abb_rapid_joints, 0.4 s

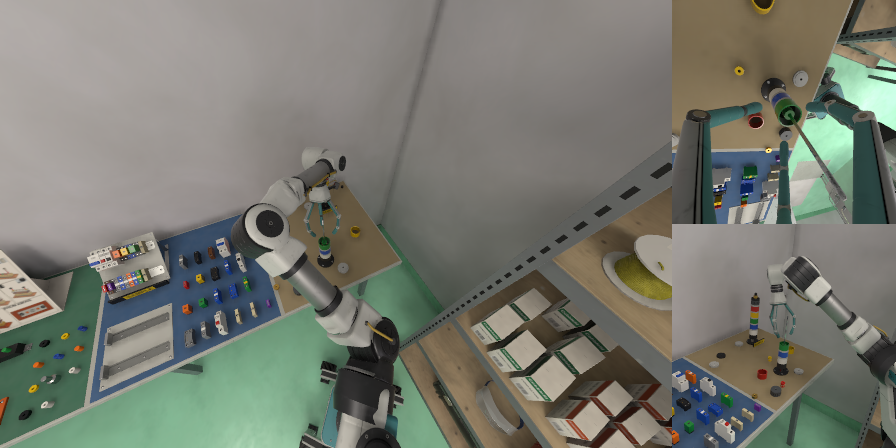R joints 138 9 92 100 40 91 -38, 325 -571 204, -14 29 -95, -41 85 32, 76, tips 0 -44 199, 38 22 199, -38 22 199. Torso joints 234. Base. Head -74 53. Camera 130 -79 948, 17 -58 -80, -96 -28 0
MoveAbsJ [138.3,8.6,92.0,100.2,40.4,90.9,-38.1], vmax, fine, tool0;
g_MoveTo 75.6;
Set_thumb [0.0,-44.2,198.9];
Set_index [38.3,22.5,199.1];
Set_middle [-38.0,22.1,199.0];
Set_torso [234.0];
Set_base [0.0,0.0,0.0];
Set_head [-73.8,52.9];

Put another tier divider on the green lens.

MoveAbsJ [140.7,13.6,87.5,102.1,40.3,85.5,-43.5], vmax, fine, tool0;
g_MoveTo 77.3;
Set_thumb [0.0,-45.6,199.9];
Set_index [39.3,22.9,199.0];
Set_middle [-38.9,22.5,199.0];
Set_base [0.1,-0.1,0.0];
